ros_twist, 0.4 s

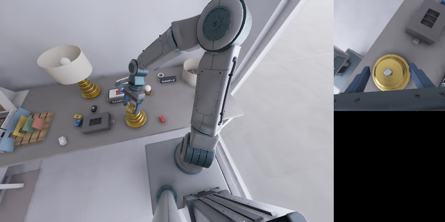R 360 259 139, -31 41 -86, 80 61 0, 80. Base. Head -12 59. Camera -10 136 657, 51 -11 -85, -21 -98 0

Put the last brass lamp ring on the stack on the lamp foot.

twist: {linear: {x: 0.011, y: -0.015, z: 0.050}, angular: {x: 0.00, y: 0.00, z: 0.00}}
gripper: {position: 0.080}
cmd_vel: {linear: {x: 0.000, y: 0.000}, angular: {z: 0.000}}
head: {pan: 0.00, tilt: 0.00}
